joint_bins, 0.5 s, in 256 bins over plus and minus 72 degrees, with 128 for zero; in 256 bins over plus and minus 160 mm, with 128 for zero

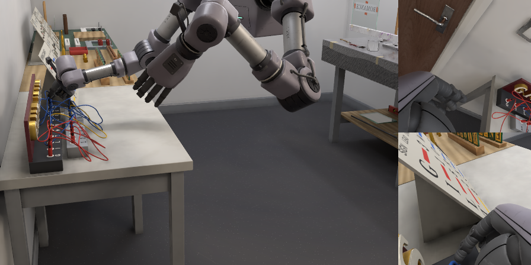R joints 16 32 58 -14 -76 159, 446 -707 80, 51 -46 -73, -81 -53 -23, 5, tips 13 33 124, 22 62 126, 5 44 65, -12 42 59, -28 39 53. L joints 29 38 112 84 -100 69, 498 250 369, -33 -83 -46, -84 2 55, 96, tips 15 12 123, 26 -105 124, 5 -106 125, -16 -106 122, -40 -102 103. Torso joints 586. Base. Camera 1106 1292 648, -54 -77 -34, -82 58 0

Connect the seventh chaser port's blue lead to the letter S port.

121 131 135 133 134 121 13 129 127 128 128 127 128 128 127 132 128 127 131 128 127 131 128 128 128 128 128 128 255 128 128 128 128 128 128 128 128 128 128 128 128 128 128 128 128 128 128 128
